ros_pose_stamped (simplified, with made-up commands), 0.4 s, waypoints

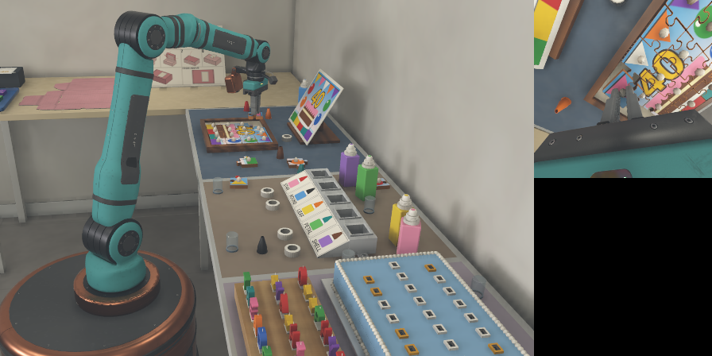R 642 393 81, 0 0 -100, -74 -67 0, 12. Base. Camera -8 -1494 710, 32 85 -41, 94 -34 2
pose: {position: {x: 0.6421, y: 0.3934, z: 0.0810}, orientation: {x: 0.915, y: -0.404, z: 0.002, w: 0.001}}
gripper: {position: 0.0123}
base: {forward: 0.0000, left: 0.0000, turn_left: 0.000}

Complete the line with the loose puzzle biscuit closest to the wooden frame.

pose: {position: {x: 0.6443, y: 0.3897, z: 0.0566}, orientation: {x: 0.939, y: -0.345, z: 0.000, w: 0.001}}
gripper: {position: 0.0101}
base: {forward: -0.0001, left: -0.0001, turn_left: -0.001}
